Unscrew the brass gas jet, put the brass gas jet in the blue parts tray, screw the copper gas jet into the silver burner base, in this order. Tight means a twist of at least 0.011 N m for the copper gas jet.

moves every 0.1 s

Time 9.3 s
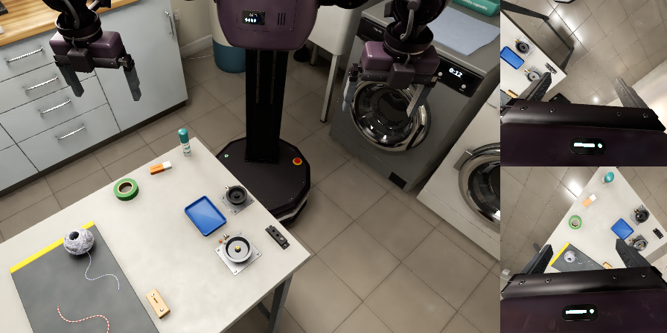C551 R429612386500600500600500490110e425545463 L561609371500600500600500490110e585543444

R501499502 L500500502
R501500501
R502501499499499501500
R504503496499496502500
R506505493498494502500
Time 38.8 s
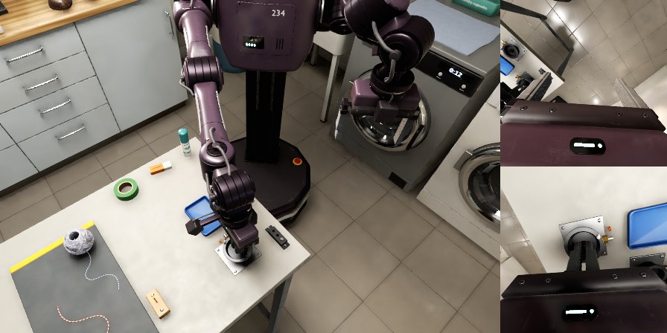C551 R494683335501600493439506579006e472629428 L562627371500600500600500490110e585562444

R500499505499447504500e501498500
R500499505500447503500e502497501
R500499505500459502500
R499499506500480501500
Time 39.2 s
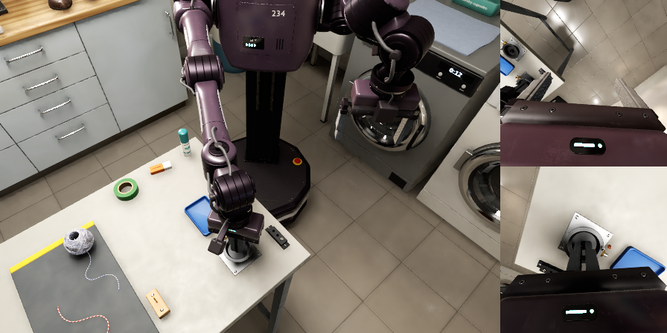C551 R494683335501600493403503525006e472628428 L562628371500600500600500490110e585562444

hold
hold
hold
R499499506500501500508
hold
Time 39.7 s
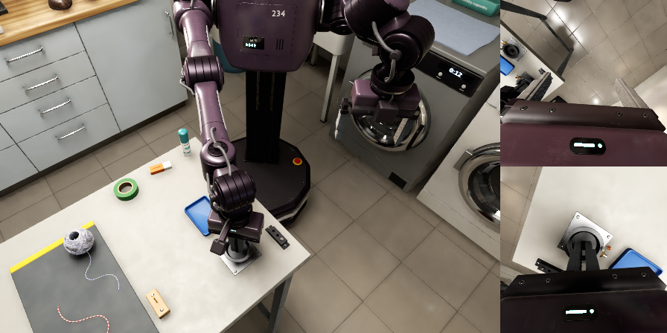C551 R494683335501600493403503524006e472629428 L562628371500600500600500490110e585562444

hold
hold
R499499505
hold
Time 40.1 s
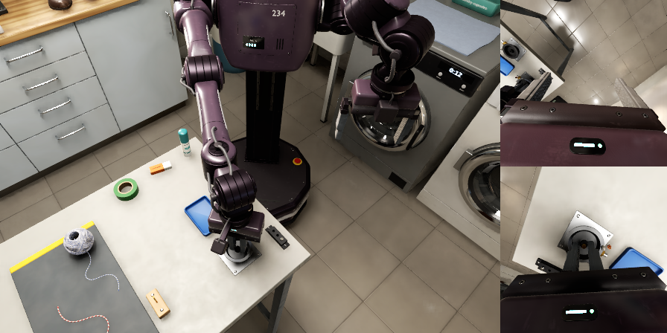C551 R494683336501600494403503524014e472629428 L562627371500600500600500490110e585562444

R498499504500512499500
R498499504500533497500e500500500
R499499505500548497500e499498500
R498499505500553497500e500496498
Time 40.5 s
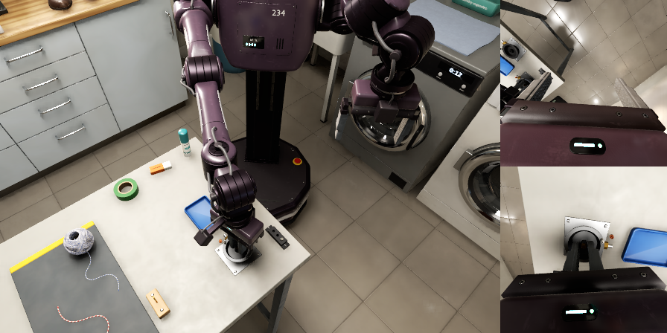C551 R494683336501600493428505570014e472629428 L562628371500600500600500490110e585562444

R498499505500553496500e499498498
R498498504500553496500e500497499
R498499505501553496500e501498500
R499499505501553496500e501497500
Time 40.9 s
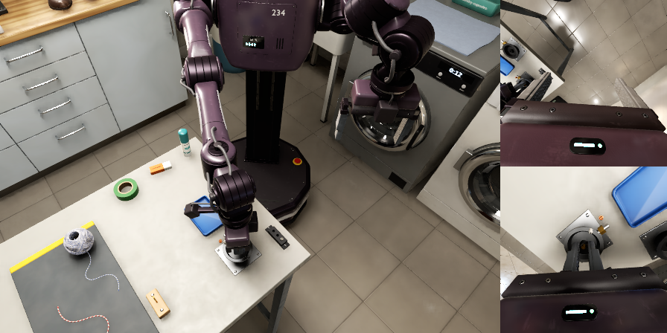C551 R494683336501600493501507600014e472629428 L562628371500600500600500490110e585562444

R499499505501553496500e500497500
R499499505500552496500e499497499
R499498505500552497500e499496499 Le496502497
R498499505501553497500e500495500
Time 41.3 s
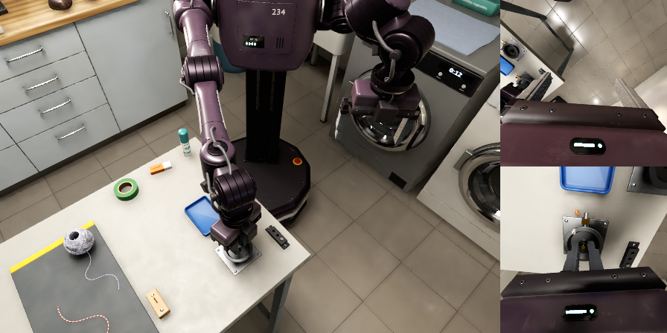C551 R494683336501600493572504569014e472629428 L562628371500600500600500490110e585562444

R498500505501553496500e501498499
R498498504500553496500e500498499
R498499505500553496500e499497499
R499498505500553496500e500497500 Le496502496
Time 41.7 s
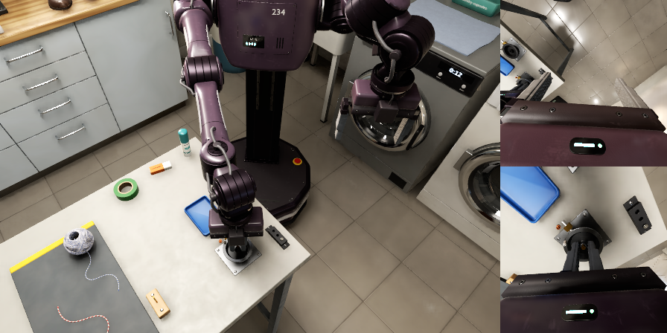C551 R494683336501600493600499495014e472629428 L562627371500600500600500490110e585562444

R499499504501553496500e502499501
R499500504501553496500e504503502
R499498504500553496500e505505501
R498499505500552497500e506502501
